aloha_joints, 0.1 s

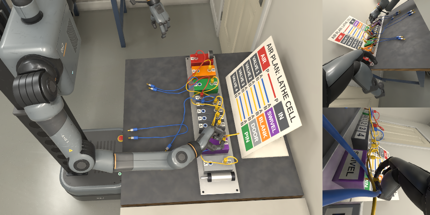R joints 9 22 -12 68 -49 27 10, 675 -230 81, 91 -4 -41, 20 91 35, 0, tips 15 33 107, 25 55 110, 6 46 63, -14 43 56. L joints 77 103 -124 107 -20 27 80, 437 354 123, 0 1 -100, -57 82 1, 39, tips 17 -8 116, 27 -85 117, 6 -44 75, -13 -40 66. Torso joints 721. Base. Camera 451 -737 1137, -2 54 -84, 100 -4 -5
[1.352, 1.794, -2.163, 1.872, -0.345, 0.463, 1.395, 0.41, 0.017, -0.008, 0.116, 0.027, -0.085, 0.117, 0.006, -0.044, 0.075, -0.013, -0.040, 0.066, 0.155, 0.385, -0.210, 1.194, -0.852, 0.476, 0.180, 0.00, 0.015, 0.033, 0.107, 0.025, 0.055, 0.110, 0.006, 0.046, 0.063, -0.014, 0.043, 0.056, 0.721, 0.000, 0.000, 0.000]

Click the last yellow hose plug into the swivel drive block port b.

[1.354, 1.792, -2.163, 1.870, -0.347, 0.464, 1.399, 0.42, 0.017, -0.008, 0.116, 0.027, -0.085, 0.118, 0.006, -0.044, 0.075, -0.013, -0.040, 0.066, 0.150, 0.363, -0.193, 1.172, -0.833, 0.499, 0.157, 0.00, 0.021, 0.056, 0.095, 0.023, 0.033, 0.093, 0.006, 0.046, 0.064, -0.014, 0.043, 0.056, 0.721, 0.000, 0.000, 0.000]
